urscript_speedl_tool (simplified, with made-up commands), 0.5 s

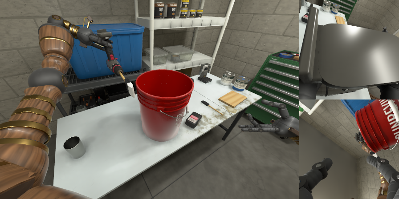R 469 344 368, -76 -31 57, -51 83 -22, 60, tips 0 -39 145, 23 102 129, 0 39 146, -23 102 130. L -212 154 656, 91 41 8, 23 -36 -90, 28, tips 0 21 143, 23 -7 141, 0 -25 145, -23 -33 147. Head 15 38. Camera 1411, 0 62 79, 100 0 0

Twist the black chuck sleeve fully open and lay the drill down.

right: speedl(in_tool([-0.001, -0.001, -0.001, 0.00, 0.00, 0.00]), a=5)
right: rq_move(134)
right: set_thumb([0.000, 0.000, 0.000])
right: set_index([0.000, 0.000, 0.000])
right: set_middle([0.000, 0.000, 0.000])
right: set_ring([0.000, 0.000, 0.000])
left: speedl(in_tool([-0.182, -0.111, 0.026, 0.18, -0.43, 0.06]), a=5)
left: rq_move(228)
left: set_thumb([0.000, 0.000, 0.000])
left: set_index([0.000, 0.000, 0.000])
left: set_middle([0.000, 0.000, 0.000])
left: set_ring([0.000, 0.000, 0.000])
set_head([0.00, 0.00])
